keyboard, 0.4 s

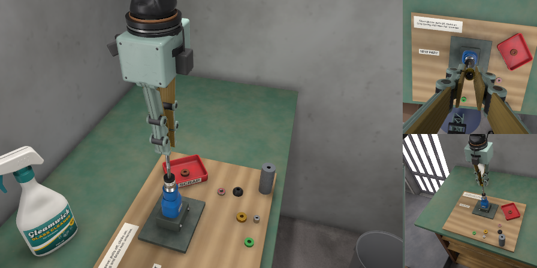R -77 431 525, 0 100 0, 33 0 95, 17. Camera 727, 0 62 78, 100 0 0

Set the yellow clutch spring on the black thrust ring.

> f8 x5
